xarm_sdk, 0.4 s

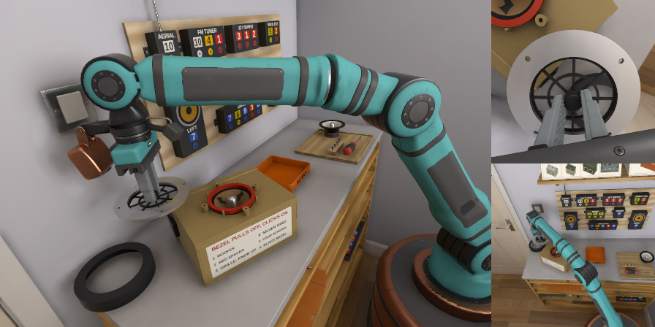R 774 513 1020, 0 -1 -100, -44 90 0, 20. Camera 377 824 1301, 43 -78 -46, -90 -43 -10
arm.set_servo_cartesian([774.1, 513.3, 1020.4, -179.7, -0.2, -153.6])
arm.set_gripper_position(154)

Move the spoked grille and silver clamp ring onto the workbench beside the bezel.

arm.set_servo_cartesian([817.7, 558.6, 996.4, -179.8, -0.1, -153.5])
arm.set_gripper_position(124)
